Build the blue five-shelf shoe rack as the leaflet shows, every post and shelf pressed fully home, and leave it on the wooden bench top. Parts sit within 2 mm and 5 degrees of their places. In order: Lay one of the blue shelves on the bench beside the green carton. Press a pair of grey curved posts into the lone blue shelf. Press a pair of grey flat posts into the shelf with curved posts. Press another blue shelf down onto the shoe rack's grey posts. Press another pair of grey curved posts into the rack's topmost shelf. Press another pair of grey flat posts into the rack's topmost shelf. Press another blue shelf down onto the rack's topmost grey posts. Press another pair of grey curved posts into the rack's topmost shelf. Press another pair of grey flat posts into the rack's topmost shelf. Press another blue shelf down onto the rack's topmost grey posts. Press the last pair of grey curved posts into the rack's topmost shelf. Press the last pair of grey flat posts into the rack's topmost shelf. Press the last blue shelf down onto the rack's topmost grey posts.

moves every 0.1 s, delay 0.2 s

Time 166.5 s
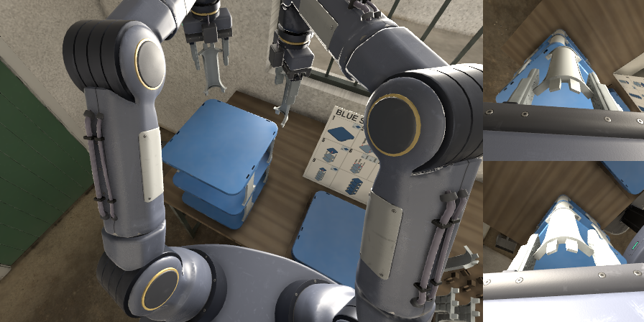C557 R524597367500600500525500403067e542540291 L477597394500600500597500525067e457543317

hold
hold
hold
hold
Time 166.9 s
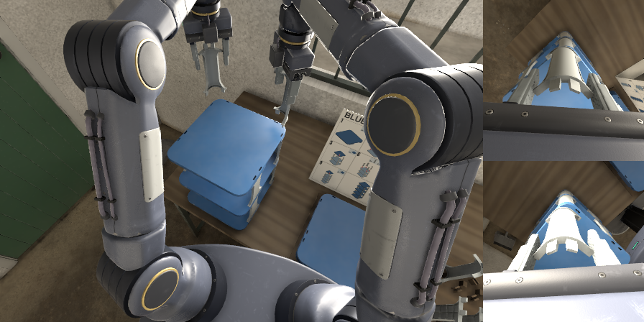C557 R523597367500600500525500403067e542540290 L477597394500600500597500525067e458543318

hold
L501499498
R501502495 L505501494
R500505493499500500500 L509504490500501500500
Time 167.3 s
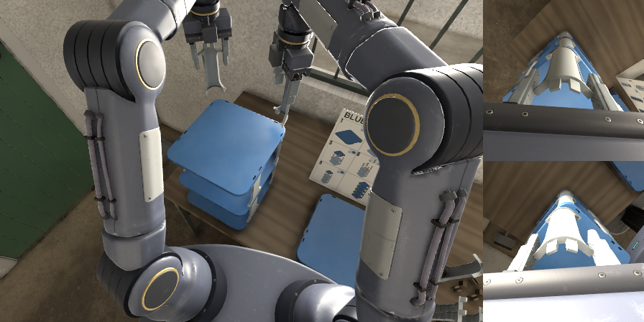C557 R523597367500600500525500403067e543540290 L477597394500600500597500525067e458543318

R500507494 L509507490
R500509496 L505508494
L502506497
R501502498
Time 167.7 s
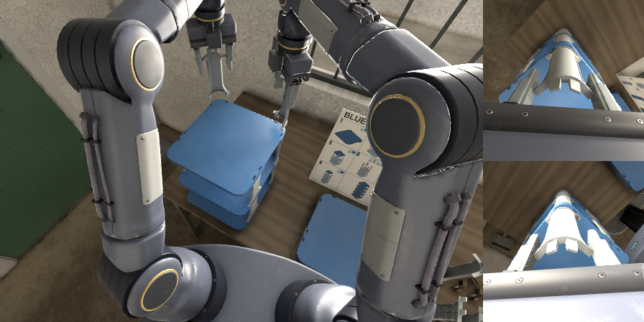C557 R523601365500600499525499403067e543540289 L479600391500600500597500524067e458542315

hold
hold
R500499499
hold
L499499499
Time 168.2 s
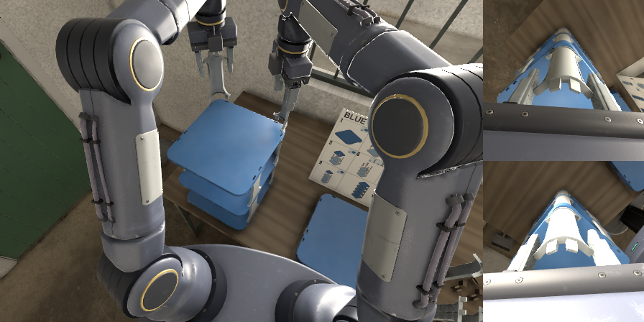C557 R523601365500600499525499403067e543539289 L480601391500600500597500524067e458541315

hold
hold
L500499498
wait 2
R500504499 L500505499
R500509499 L500510499
